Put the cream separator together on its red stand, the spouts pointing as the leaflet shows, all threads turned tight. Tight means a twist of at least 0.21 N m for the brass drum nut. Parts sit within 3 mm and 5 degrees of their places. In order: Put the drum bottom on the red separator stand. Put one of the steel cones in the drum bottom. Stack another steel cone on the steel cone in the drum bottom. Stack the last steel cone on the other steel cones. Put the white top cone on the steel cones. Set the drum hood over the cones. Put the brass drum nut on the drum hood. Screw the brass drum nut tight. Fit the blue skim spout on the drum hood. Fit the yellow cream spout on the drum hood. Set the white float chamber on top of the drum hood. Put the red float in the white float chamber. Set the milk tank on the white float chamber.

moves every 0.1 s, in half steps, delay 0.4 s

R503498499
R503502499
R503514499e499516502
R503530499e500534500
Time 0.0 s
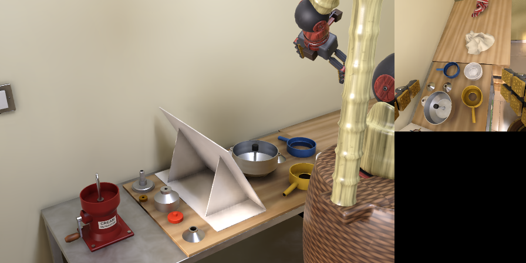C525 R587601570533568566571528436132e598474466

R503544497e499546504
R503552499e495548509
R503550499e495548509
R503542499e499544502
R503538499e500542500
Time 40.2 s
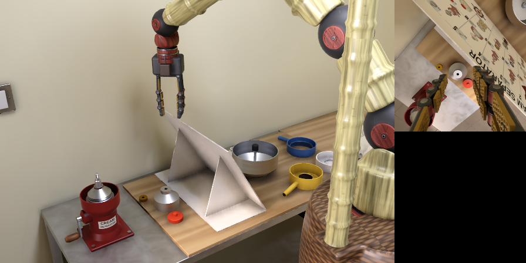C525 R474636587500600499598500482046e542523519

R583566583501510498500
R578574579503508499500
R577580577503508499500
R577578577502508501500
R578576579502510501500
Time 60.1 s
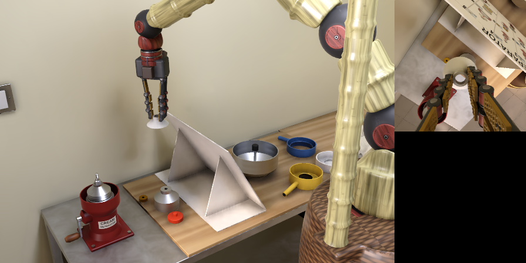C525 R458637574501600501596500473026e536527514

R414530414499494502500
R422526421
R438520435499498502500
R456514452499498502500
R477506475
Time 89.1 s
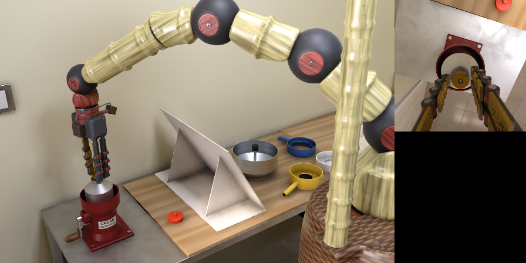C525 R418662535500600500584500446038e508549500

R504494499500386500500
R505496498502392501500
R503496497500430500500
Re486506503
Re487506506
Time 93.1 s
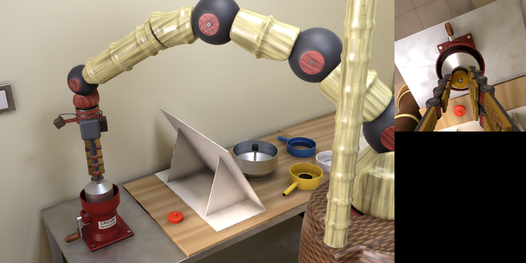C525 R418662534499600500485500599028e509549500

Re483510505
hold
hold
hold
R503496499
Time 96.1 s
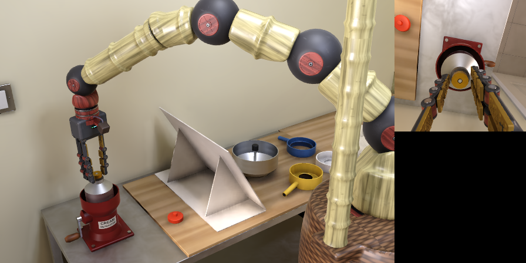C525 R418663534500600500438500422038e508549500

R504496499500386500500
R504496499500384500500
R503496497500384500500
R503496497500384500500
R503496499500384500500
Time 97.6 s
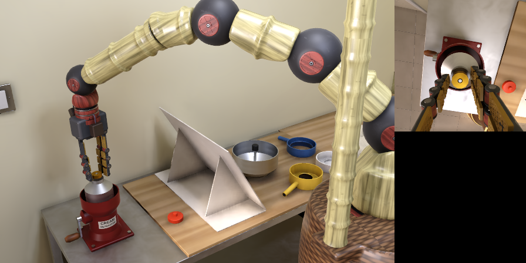C525 R418662534500600500564500577038e508549500

hold
hold
R504496499500546500500
R504496499500594500500
R504496499500616500500
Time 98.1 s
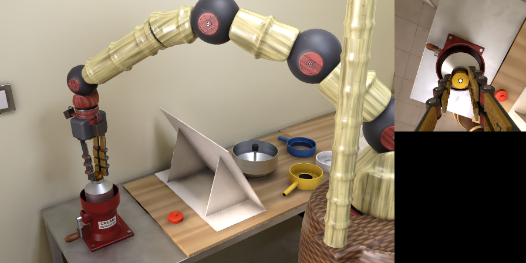C525 R418662534499600500555500584028e508548500

R504496499500616500500
R504496499500616500500
R504496499500616500500
R504496499500616500500
R505496498500616500500
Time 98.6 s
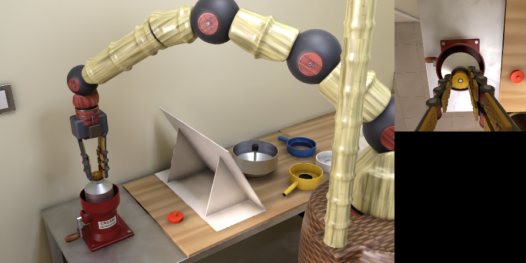C525 R418663534499600500590501545028e508548500

R505496498500616500500
R505496498500616500500
R505496498500616500500
R505496498500616500500
R505496498500616500500
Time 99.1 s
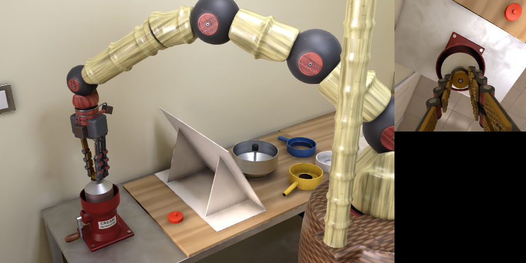C525 R418663534500600500583501445028e508548500

R505496498500614500500
R503496497500614500500
R503496497500616500500
R503496497500616500500
R503496499500616500500
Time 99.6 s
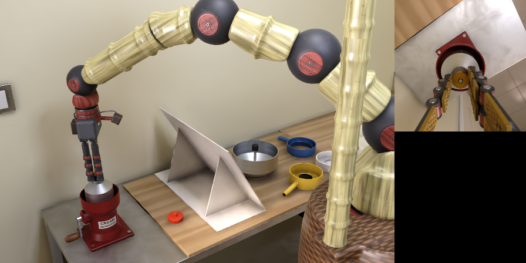C525 R418663534500600500493500400028e508549500

R503496499500616500500
R503496499502616501500
R503496499502616501500
R503496499500614500500
R503496499500614500500
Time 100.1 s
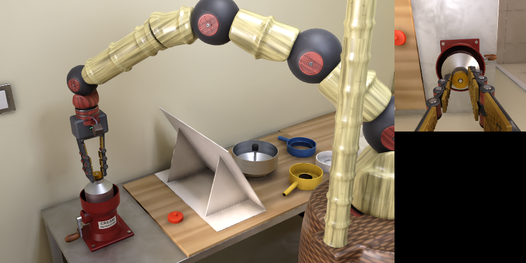C525 R418663534500600500410500456028e508549500

R503496499500616500500
R503496499500616500500
R503496499500616500510
R503496499502616501500
R504496499502608501500
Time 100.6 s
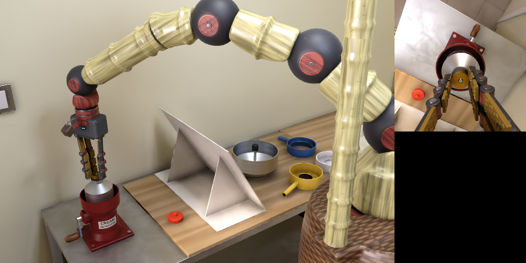C525 R418663534500600500417500555028e508549500

R504496499500568500500
R504496499500526500500
hold
hold
hold
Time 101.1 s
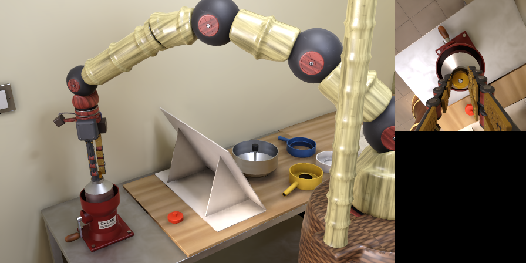C525 R418663534500600500505500600028e508549500

hold
hold
R503496499500454500500
R503494499500408500500
R503496499500386500500
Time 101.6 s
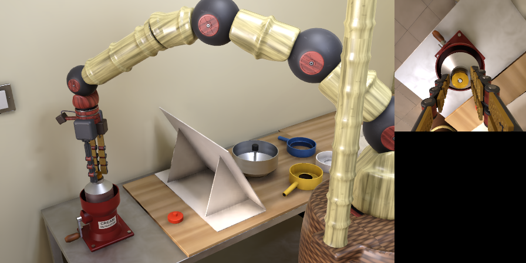C525 R418663534500600500516500599038e508549500

R504496499500384500500
R504496499500384500500
R504494499499386502500
R503494499500386500500
R503494499500384500500
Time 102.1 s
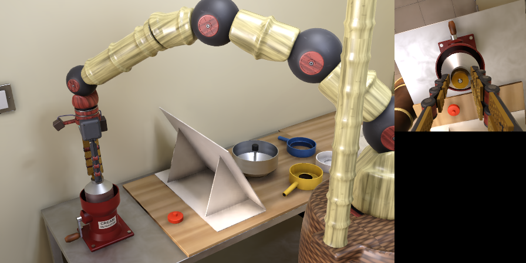C525 R418663534500600500454500589038e508549500

R503496497500384500500
R504496499500384500500
R504496499500384500500
R503494499500386500500
R503496499500386500500
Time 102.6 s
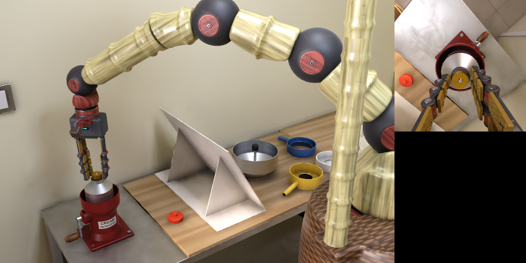C525 R418663534500600500400500505038e508549500

R503496499500384500500
R504496499500384500500
R504494499500384500500
R503494499500386500500
R503496499500386500500
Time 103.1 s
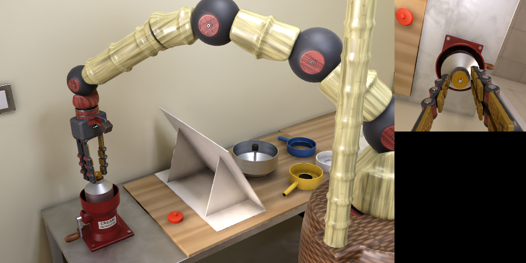C525 R418663534500600500446500416038e509549500

R503496497500384500500
R503496497500384500500
R503496499500384500500
R504496499500386500500
R504496499500386500500
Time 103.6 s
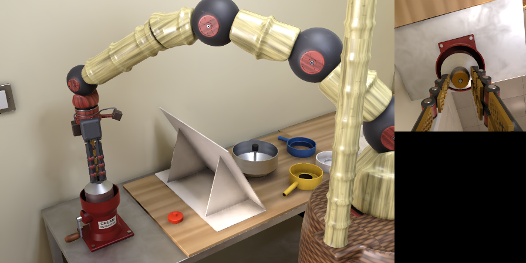C525 R418663534500600500545500411038e508550500

R504496499499384502500
R503496499499384502500
R503496499500384500479
R503496497500384500500
R505496498500392500500
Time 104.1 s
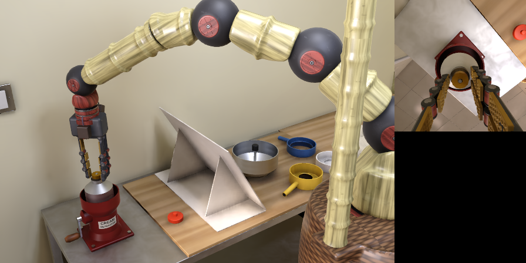C525 R418663534500600500600500495038e508550500

R504496499500432500500
R504496499500474500500
hold
hold
hold
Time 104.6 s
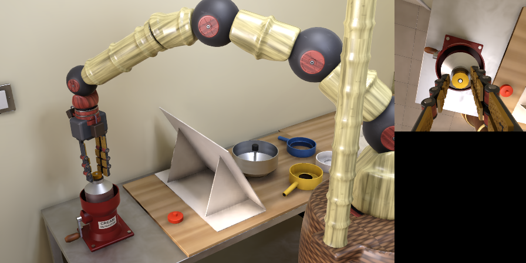C525 R418663534500600500559500581038e508550500

hold
R504494499499548502500
R504496499502594501500
R504496499500614500500
R504494499500616500500
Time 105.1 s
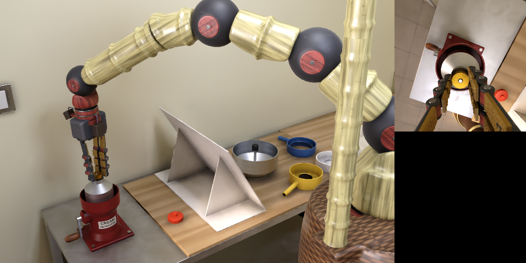C525 R418663534500600500555500584028e508550500

R504494499500616500500
R504494499500614500500
R504494499500614500500
R504494499502616501500
R504494499502616501500
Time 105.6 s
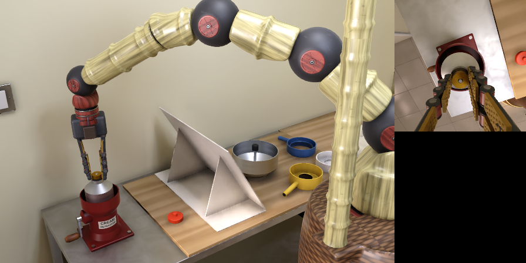C525 R418663534500600500599500514028e509550500

R504494499500616500500
R505494498500616500500
R505494498500616500500
R505494498500614500500
R505494498500614500500
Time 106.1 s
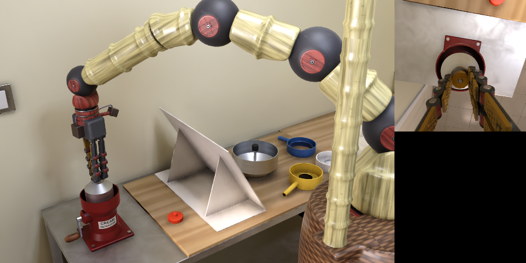C525 R418663534500600500562500422028e509550500

R505494498500616500500
R505494498500616500500
R505494498500616500500
R503494497500616500500
R503494497500614500500
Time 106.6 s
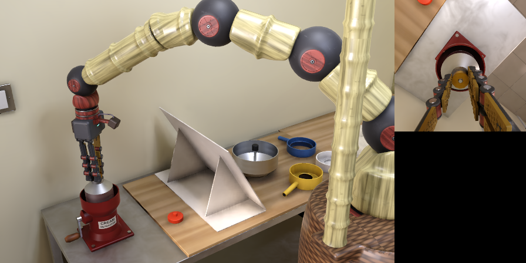C525 R418663534500600500463500407028e509550500

R503494497500614500500
R503494499500616500500
R503494499500616500500
R503494499500616500500
R503494499500616500500
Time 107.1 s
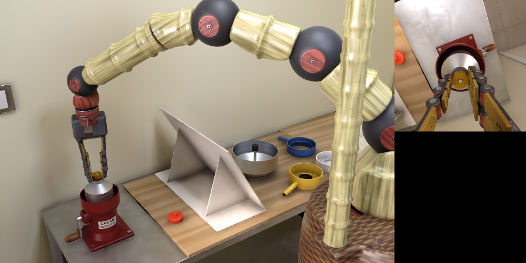C525 R418663534500600500401500485028e509550500

R503494499500616500500
R503494499500614500510
R503494499500614500500
R503494499500608500500
R503494499500570500500
